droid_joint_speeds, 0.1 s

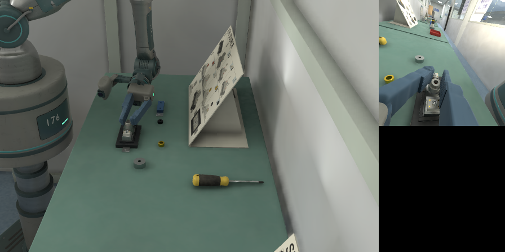R joints -44 59 118 -57 72 -3, 386 72 892, 19 -92 -34, -98 -21 1, 19. Torso joints 246. Camera 1051 -894 1601, -35 77 -53, 90 43 3

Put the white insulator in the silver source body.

[0.00, -0.03, 0.02, 0.00, 0.00, 0.02, 0.85, 0.000]
